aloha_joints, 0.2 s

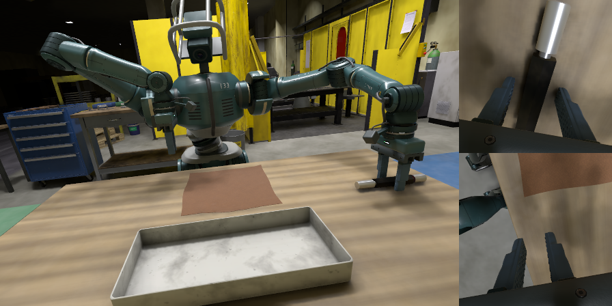R joints 145 42 -126 139 -59 67 -7, 275 -154 957, 1 0 -100, 100 -9 1, 25. L joints 109 49 -124 68 -71 77 -82, 551 406 875, 1 1 -100, -100 9 -1, 50. Torso joints 307. Base. Camera 1004 -79 1172, -93 14 -33, 18 98 -9
[1.898, 0.853, -2.157, 1.179, -1.247, 1.347, -1.437, 0.46, 2.529, 0.733, -2.195, 2.431, -1.034, 1.168, -0.116, 0.23, 0.307, 0.000, 0.000, 0.000]

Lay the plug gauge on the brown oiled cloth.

[1.893, 0.853, -2.157, 1.178, -1.248, 1.343, -1.437, 0.46, 2.529, 0.733, -2.195, 2.431, -1.034, 1.168, -0.116, 0.23, 0.307, 0.000, 0.000, 0.000]
